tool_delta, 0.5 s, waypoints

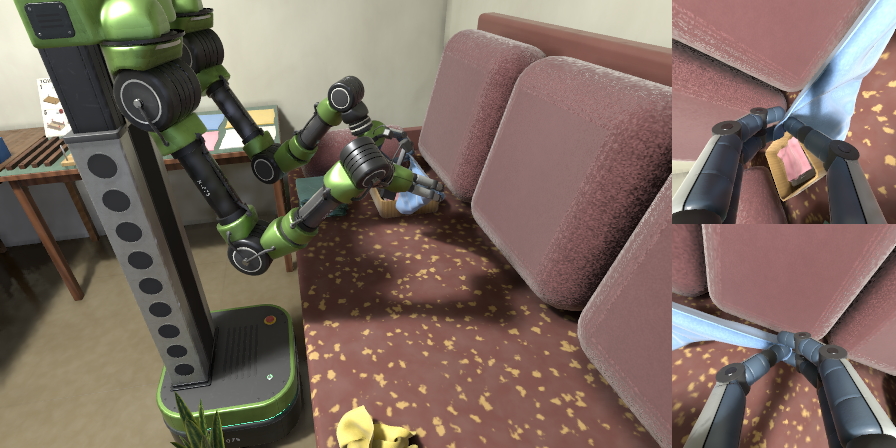R 203 448 795, 86 47 19, 38 -37 -85, 0, tips 0 -2 143, 12 1 146, -12 2 147. L 168 450 1022, 82 53 21, -37 77 -51, 0, tips 0 9 144, 12 -8 146, -12 -8 146. Base. Camera 1454, -3 55 84, 100 5 0

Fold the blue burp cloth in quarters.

R500500500500500500500t500522486i500481489m500480488 L498499500502497501500t500499499i500501499m500501499 B500500500
